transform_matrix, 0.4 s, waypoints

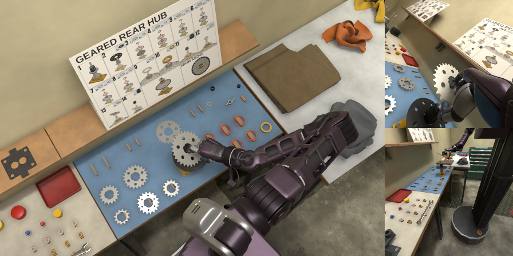R 347 -198 991, 47 21 -86, 78 34 52, 18, tips 14 18 90, 14 61 91, 5 36 58, -8 35 51, -18 34 46. Base. Camera 14 114 2256, 30 -26 -92, -67 -74 -1
matrix: -0.401 0.785 0.473 0.347 0.916 0.344 0.205 -0.198 -0.002 0.516 -0.857 0.991; gripper: 0.018; thumb: 0.014 0.018 0.090; index: 0.014 0.061 0.091; middle: 0.005 0.036 0.058; ring: -0.008 0.035 0.051; little: -0.018 0.034 0.046
base: 0.000 0.000 0.000

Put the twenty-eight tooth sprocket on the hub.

matrix: -0.400 0.788 0.468 0.356 0.916 0.345 0.202 -0.221 -0.003 0.510 -0.860 0.955; gripper: 0.004; thumb: 0.014 0.020 0.089; index: 0.014 0.057 0.090; ring: -0.008 0.035 0.050
base: 0.001 0.001 0.000
